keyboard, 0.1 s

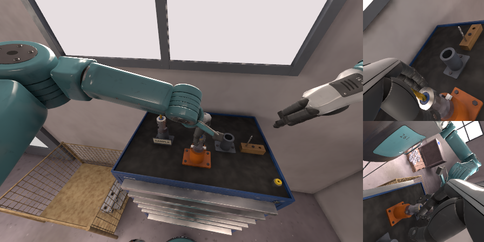R 266 207 226, -14 94 32, -97 -6 -24, 17, tips 15 25 125, 15 69 126, 7 43 74. L 69 340 295, -1 100 -1, -49 -1 -87, 45, tips 15 -17 124, 22 -77 126, 4 -77 125. Base. Camera 483, 0 66 75, 100 0 0

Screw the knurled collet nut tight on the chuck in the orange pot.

L> q11
